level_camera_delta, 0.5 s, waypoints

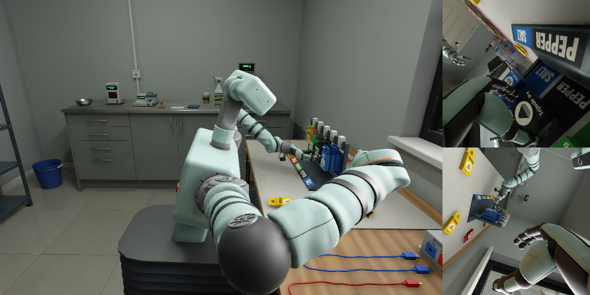R 385 258 579, 82 42 39, -33 -21 92, 65, tips 13 0 104, 18 78 105, 3 78 105. L 429 422 1113, 100 -1 -2, 2 -2 100, 66, tips 13 0 105, 17 -78 106, 4 -78 106. Base. Camera 538, 0 33 94, 100 0 0

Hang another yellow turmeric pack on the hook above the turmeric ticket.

R499500500500500500501t500499500i500500500m500500500 L455499481510513491505t500502500i500497500m500497500 B500500500
